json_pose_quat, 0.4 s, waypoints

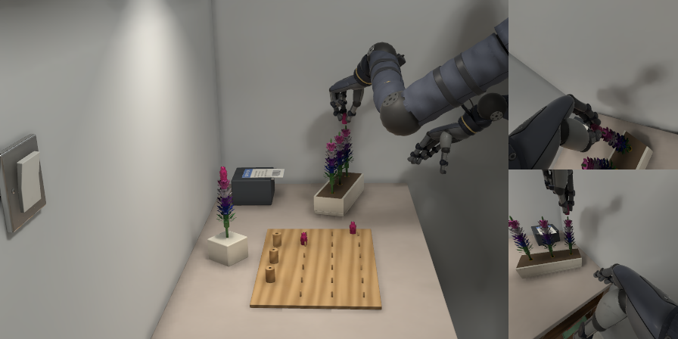R 335 -148 104, 34 37 -86, 78 -63 3, 96, tips 15 -12 123, 21 106 124, 4 106 125, -13 107 122, -28 104 102. L 557 -139 227, 15 -7 -99, -87 46 -16, 6, tips 15 -37 124, 24 -58 125, 6 -58 125, -10 -43 56, -22 -42 51. Camera 115 1602 652, 36 -88 -30, -93 -37 -5
{"right": {"position": [0.335, -0.148, 0.104], "rotation": [0.100, -0.870, -0.418, -0.241], "gripper": 0.096, "thumb": [0.015, -0.012, 0.123], "index": [0.021, 0.106, 0.124], "middle": [0.004, 0.106, 0.125], "ring": [-0.013, 0.107, 0.122], "little": [-0.028, 0.104, 0.102]}, "left": {"position": [0.557, -0.139, 0.227], "rotation": [0.043, -0.514, 0.854, -0.069], "gripper": 0.006, "thumb": [0.015, -0.037, 0.124], "index": [0.024, -0.058, 0.125], "middle": [0.006, -0.058, 0.125], "ring": [-0.010, -0.043, 0.056], "little": [-0.022, -0.042, 0.051]}}

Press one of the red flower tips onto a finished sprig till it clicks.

{"right": {"position": [0.335, -0.147, 0.104], "rotation": [0.099, -0.871, -0.417, -0.241]}, "left": {"position": [0.562, -0.129, 0.229], "gripper": 0.000, "thumb": [0.015, -0.049, 0.120], "index": [0.023, -0.051, 0.122], "middle": [0.006, -0.051, 0.122], "little": [-0.021, -0.042, 0.051]}}
